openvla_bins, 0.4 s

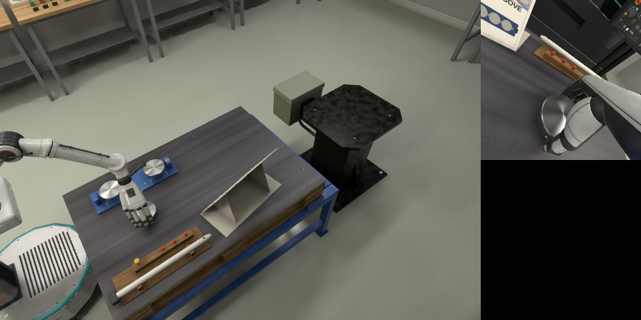R -482 263 1593, 5 65 76, 48 65 -59, 113, tips 21 0 177, 30 135 178, 6 135 178, -18 131 173, -39 131 153. Base. Camera 1543, -5 -65 -76

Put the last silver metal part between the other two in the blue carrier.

128 128 128 128 128 128 180 129 139 127 127 122 128 128 123 127 128 127 128 127 127 128 128 128 128
